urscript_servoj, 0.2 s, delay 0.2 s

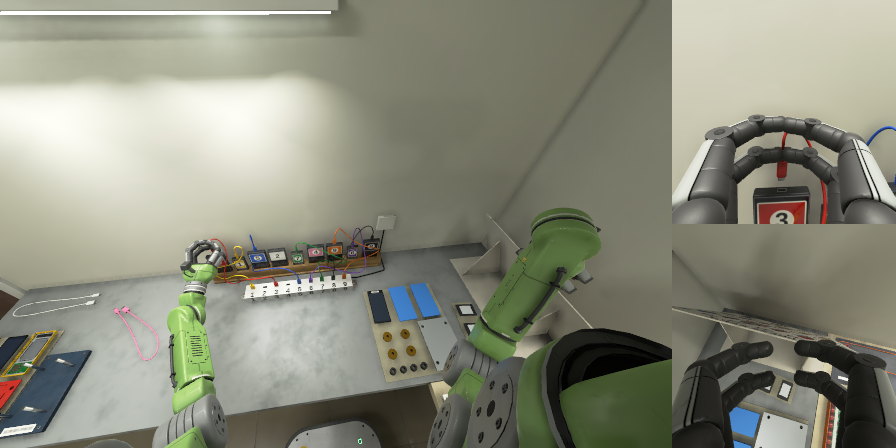R joints 46 2 43 105 100 148 -135, 356 -593 331, 16 -62 -77, -97 -26 0, 20, tips 18 -18 131, 18 18 131, -18 18 131, -18 -18 131. L joints 25 0 27 55 134 -41 -22, 695 348 214, 98 -8 21, -8 -100 -2, 0, tips 18 4 131, 18 -4 131, -18 -8 130, -18 6 130. Torso joints 803. Base. Camera 114 -13 804, 71 -11 -69, -15 -99 0
servoj([0.7981, 0.0341, 0.7481, 1.8384, 1.7449, 2.5787, -2.3544]) # right
rq_move(214) # right
set_thumb([0.018, -0.018, 0.131]) # right
set_index([0.018, 0.018, 0.131]) # right
set_middle([-0.018, 0.018, 0.131]) # right
set_ring([-0.018, -0.018, 0.131]) # right
servoj([0.4346, -0.0053, 0.4799, 0.9662, 2.3349, -0.7146, -0.3906]) # left
rq_move(255) # left
set_thumb([0.018, 0.004, 0.131]) # left
set_index([0.018, -0.004, 0.131]) # left
set_middle([-0.018, -0.008, 0.130]) # left
set_ring([-0.018, 0.006, 0.130]) # left
set_torso([0.803])
set_base([0.000, 0.000, 0.0000])

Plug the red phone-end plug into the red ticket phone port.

rq_move(213) # right
servoj([0.4397, 0.0021, 0.4674, 0.9558, 2.3637, -0.7333, -0.3658]) # left
set_thumb([0.018, -0.020, 0.108]) # left
set_index([0.018, 0.032, 0.094]) # left
set_middle([-0.018, 0.025, 0.097]) # left
set_ring([-0.018, -0.027, 0.097]) # left
set_base([0.000, 0.000, -0.0002])
